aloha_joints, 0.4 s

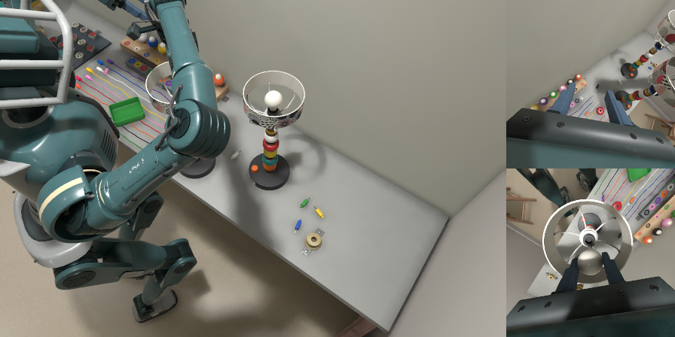R joints 131 18 -94 95 -50 96 -86, 359 -21 368, 0 0 -100, 30 95 0, 41. L joints 136 83 -93 130 -74 76 24, 381 253 378, 61 -35 -71, -49 -87 0, 55. Torso joints 321. Base. Camera 159 -678 1026, 27 45 -85, 85 -52 -1
[2.374, 1.441, -1.626, 2.270, -1.295, 1.326, 0.419, 0.50, 2.295, 0.318, -1.649, 1.651, -0.874, 1.668, -1.497, 0.38, 0.321, 0.000, 0.000, 0.000]

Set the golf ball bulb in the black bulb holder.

[2.373, 1.440, -1.626, 2.269, -1.295, 1.325, 0.416, 0.50, 2.303, 0.314, -1.635, 1.698, -0.860, 1.648, -1.448, 0.34, 0.321, 0.000, 0.000, 0.000]
